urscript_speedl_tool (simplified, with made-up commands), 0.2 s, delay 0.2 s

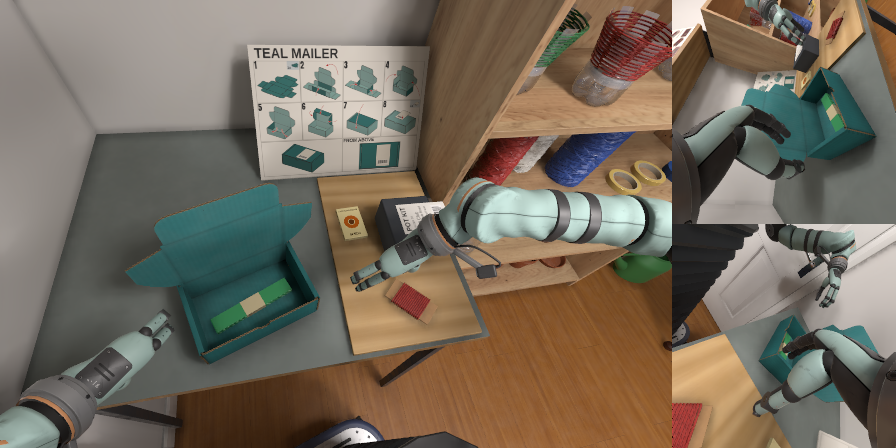R 136 512 245, -13 98 14, -91 -6 -41, 76, tips 13 -5 105, 17 84 106, 3 83 106. L -200 483 118, -17 88 45, -63 26 -73, 36, tips 12 -15 104, 18 -64 106, 3 -64 105. Base. Camera 654, 9 82 56, 99 -11 0

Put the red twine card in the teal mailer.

right: speedl(in_tool([0.058, -0.103, -0.014, -0.08, -0.04, -0.69]), a=5)
right: rq_move(14)
right: set_thumb([0.000, 0.000, 0.000])
right: set_index([0.000, 0.000, 0.000])
right: set_middle([0.000, 0.000, 0.000])
left: speedl(in_tool([0.000, 0.000, 0.000, 0.00, 0.00, 0.00]), a=5)
left: rq_move(140)
left: set_thumb([0.000, 0.000, 0.000])
left: set_index([0.000, 0.000, 0.000])
left: set_middle([0.000, 0.000, 0.000])
set_base([0.000, 0.000, 0.00])
